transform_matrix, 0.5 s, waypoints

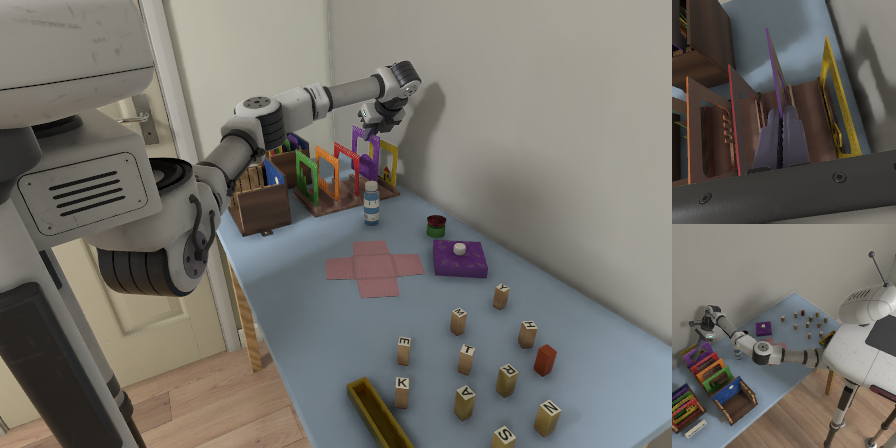R 912 295 174, 12 66 -74, 97 -25 -6, 2. Base. Camera 150 -480 491, 55 68 -48, 76 -65 -5
matrix: 0.230 0.965 0.124 0.912 0.711 -0.253 0.656 0.295 0.664 -0.063 -0.745 0.174; gripper: 0.002
base: 0.000 0.000 0.000

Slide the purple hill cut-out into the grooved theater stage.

matrix: 0.220 0.968 0.124 0.868 0.715 -0.246 0.655 0.307 0.664 -0.055 -0.746 0.284; gripper: 0.001
